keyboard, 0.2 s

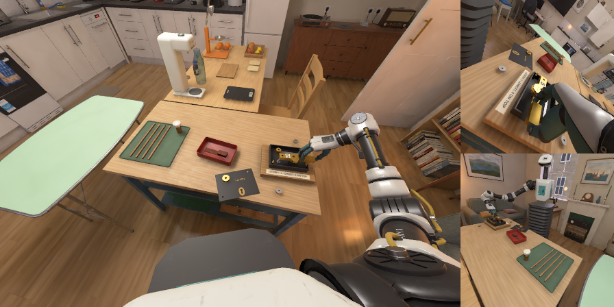R 368 575 412, -10 100 2, -98 -10 16, 44, tips 14 18 124, 25 77 126, 7 77 126, -10 43 56, -22 42 51. Base. Head -9 50. Camera 1424, 0 80 61, 100 0 0

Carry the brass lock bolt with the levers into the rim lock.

> f1 i1 x15
